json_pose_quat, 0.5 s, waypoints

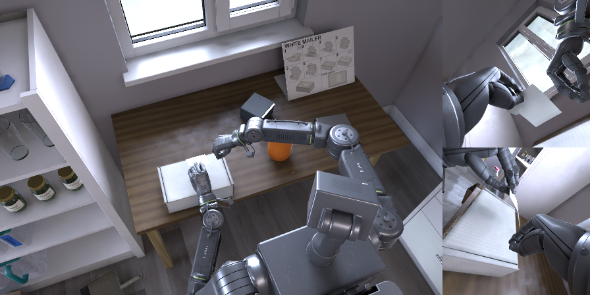R 581 82 140, 7 19 -98, 37 91 21, 0, tips 12 35 104, 18 43 105, 4 41 105, -10 43 102, -23 44 92. L 535 175 195, 96 -3 -28, -28 -3 -96, 0, tips 14 -34 104, 20 -42 105, 3 -43 105, -10 -37 100, -23 -40 92. Base. Camera -131 293 1261, 55 -17 -82, -34 -94 -3
{"right": {"position": [0.581, 0.082, 0.140], "rotation": [0.018, 0.190, 0.976, 0.102], "gripper": 0.000, "thumb": [0.012, 0.035, 0.104], "index": [0.018, 0.043, 0.105], "middle": [0.004, 0.041, 0.105], "ring": [-0.010, 0.043, 0.102], "little": [-0.023, 0.044, 0.092]}, "left": {"position": [0.535, 0.175, 0.195], "rotation": [0.410, -0.566, 0.564, -0.440], "gripper": 0.000, "thumb": [0.014, -0.034, 0.104], "index": [0.020, -0.042, 0.105], "middle": [0.003, -0.043, 0.105], "ring": [-0.010, -0.037, 0.100], "little": [-0.023, -0.040, 0.092]}, "base": [0.000, 0.000, 0.000]}

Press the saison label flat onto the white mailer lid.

{"right": {"rotation": [0.018, 0.190, 0.976, 0.103], "thumb": [0.013, 0.039, 0.103], "index": [0.017, 0.040, 0.104], "middle": [0.003, 0.040, 0.104]}, "left": {"position": [0.533, 0.175, 0.178], "rotation": [0.410, -0.560, 0.572, -0.437], "thumb": [0.017, -0.052, 0.096], "index": [0.016, -0.029, 0.098], "middle": [0.004, -0.035, 0.101]}}
